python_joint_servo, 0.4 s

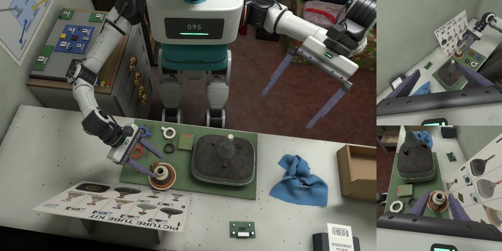R joints 59 37 -41 86 -96 80 -33, 583 -124 126, 24 61 -75, 93 -37 0, 60. L joints 95 51 -38 91 -84 103 1, 510 250 416, 49 -47 -73, -69 -72 0, 128. Torso joints 298. Base. Camera 866 11 1017, -44 -3 -90, -3 100 -1
right.servo_j([1.035, 0.639, -0.717, 1.504, -1.671, 1.405, -0.568])
right.gripper.move(0.060)
left.servo_j([1.655, 0.891, -0.655, 1.588, -1.467, 1.799, 0.011])
left.gripper.move(0.128)
torso.move(0.298)
base.move(0.000, 0.000, 0.000)

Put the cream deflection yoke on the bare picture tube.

right.servo_j([0.997, 0.608, -0.744, 1.471, -1.704, 1.349, -0.597])
